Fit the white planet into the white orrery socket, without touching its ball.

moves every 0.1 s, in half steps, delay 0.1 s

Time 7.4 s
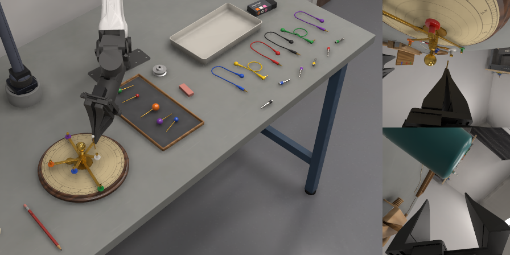C545 R368789497571518432561436547075 L442794528469542414594499466001

hold
hold
L503500497497500503500
L506498494493500504500
L506498494
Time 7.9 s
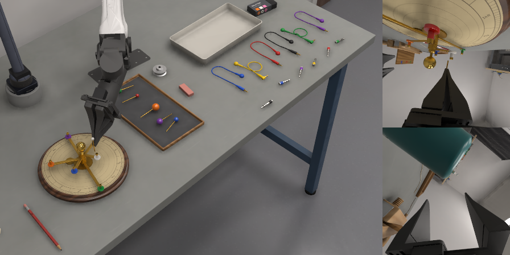C545 R368789497571518432561436547075 L442795528469540414594500466001

L504496496
L501498499499500501500
hold
hold
L501502499
L503502500
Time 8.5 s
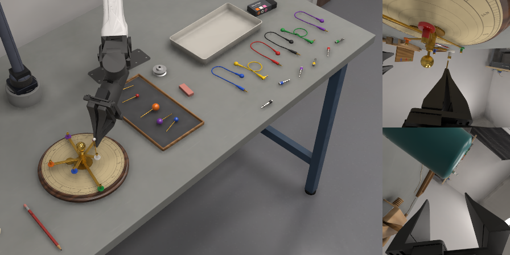C545 R368789497571518432561436547075 L443794527468537413594500466001

L501502501
hold
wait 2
L499500499
L499502499
L501506499
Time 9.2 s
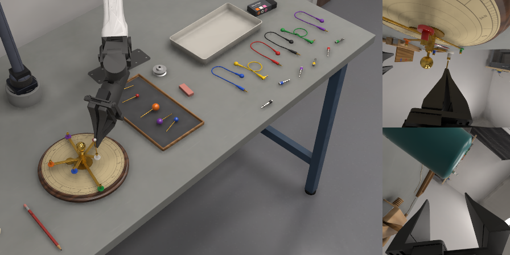C545 R368789497571518432561436547075 L443795527468537413594500466001

L500508500
L500510500
L500510500
L500512500
L500514500
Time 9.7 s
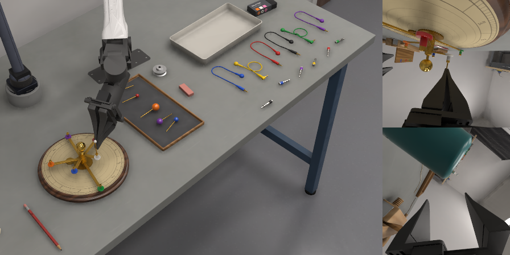C545 R368789497571518432561436547075 L443797527468537413594500466001

L500512500
L501508499
hold
hold
L500500500500500500500
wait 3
L500500500500500500523
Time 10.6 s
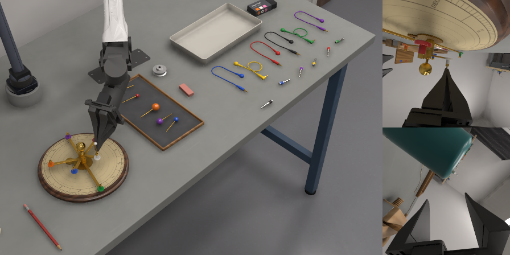C545 R368789497571518432561436547075 L443798527468536412594500466001

hold
hold
hold
hold
L504496507
L508488520
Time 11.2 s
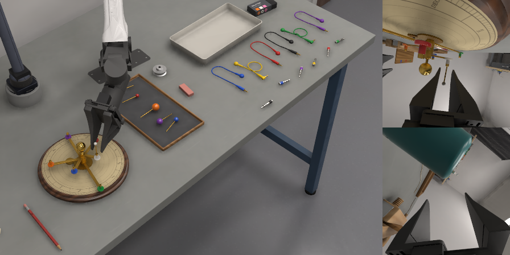C545 R368789497571518432561436547075 L443798527468536412594500466024

L513474537496498498500
L517460553490496498500
L517450561484496498500
L517446564482496498500
L514454558482494495500
